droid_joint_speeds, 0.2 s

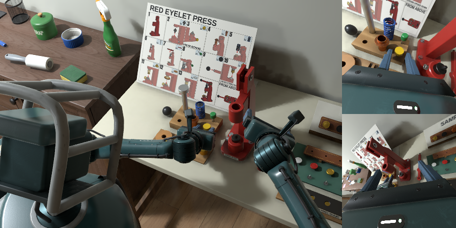R joints 70 48 -68 114 46 -49 -113, 570 -96 1048, 74 48 -47, 30 -86 -41, 100. L joints 44 21 -65 92 -9 -84 -99, 592 135 851, 79 29 -53, 35 -94 0, 36. Torso joints 380. Base. Camera -99 -454 1877, 48 51 -72, 65 -75 -10

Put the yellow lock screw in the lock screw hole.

[0.00, 0.00, 0.00, 0.00, 0.00, 0.00, 0.00, 0.09, 0.02, -0.02, 0.00, -0.21, 0.00, 0.19, 0.02, 0.67, 0.000, 0.000, 0.000, 0.00]
